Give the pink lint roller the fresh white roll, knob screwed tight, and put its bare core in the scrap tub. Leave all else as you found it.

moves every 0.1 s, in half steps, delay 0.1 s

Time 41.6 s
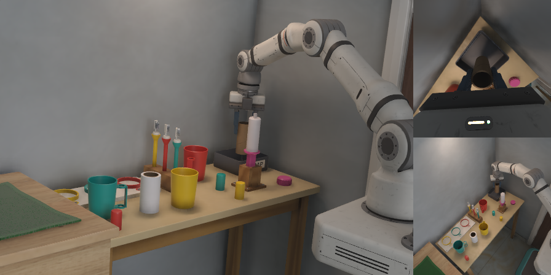C514 R538634783500600500600500495042e578543704

R502550499
R502538499
R500526500
R500518500
R500510500
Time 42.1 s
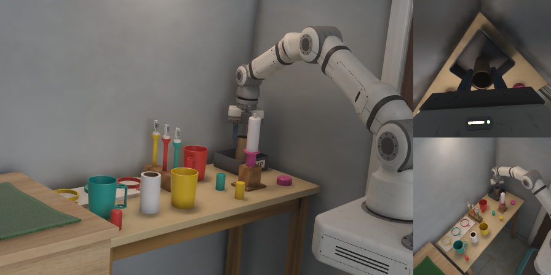C514 R538645783500600500600500495042e577548706

hold
hold
R500504500500500500524
hold
hold
R500502500
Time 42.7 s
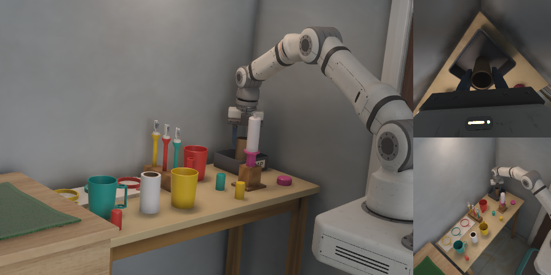C514 R538646783500600500600500495054e577549707

hold
hold
hold
hold
R500484500500502500504
R500466500
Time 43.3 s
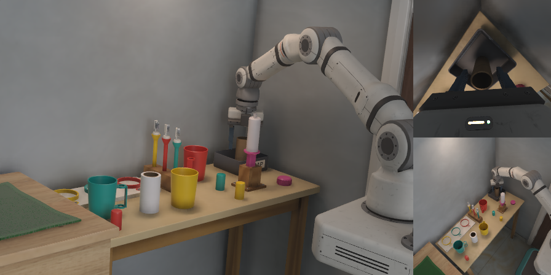C514 R538645783500600500600500495066e577549707

R500440497500502500500
R498422491500502500500
R484414471500504500500
R468420449500506500500
R457434429500506500500
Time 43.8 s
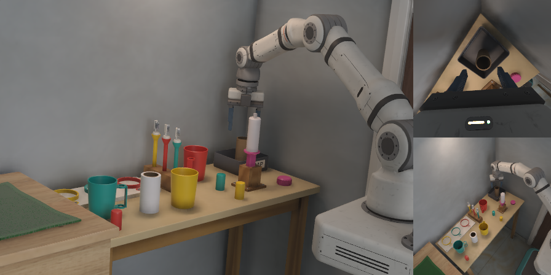C514 R536627779500600500600500492070e578540702

R453450420500506500500
R450462414
R448470411497504500500
R445474408497506500500
R445480408500506500500
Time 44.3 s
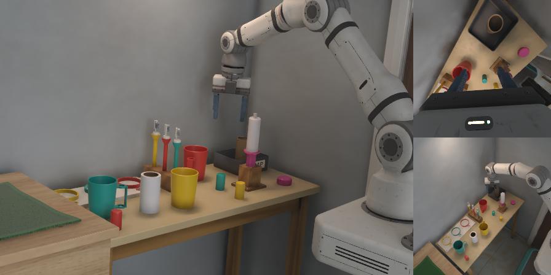C514 R521615754500600500599500486070e574524684

R445484408500504500500
R445486408498504501500
R445488408498506501500
R445490408500506500500
R445492408500504500500
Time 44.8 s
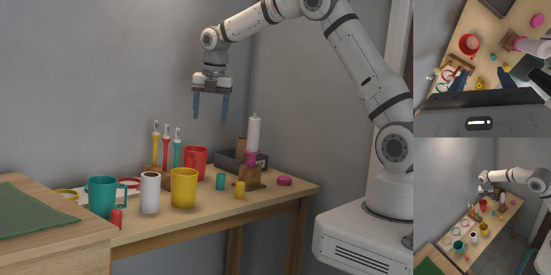C514 R507611732500600500598500482070e570518673

R444494409498504501500
R445498408497504500500
R444500406499504498500
R444504406500506500500
R445508408498506501500
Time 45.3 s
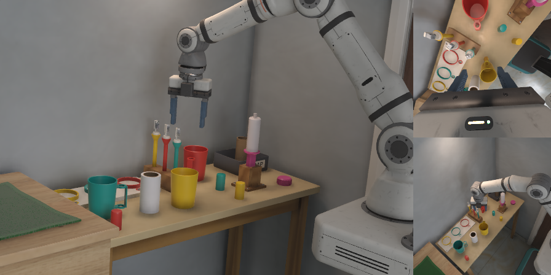C514 R492611707500600500598500478070e565515661

R446514409498506501500
R446522409500506500500
R447534414500506500500
R453546420498506501500
R462560438498506501500
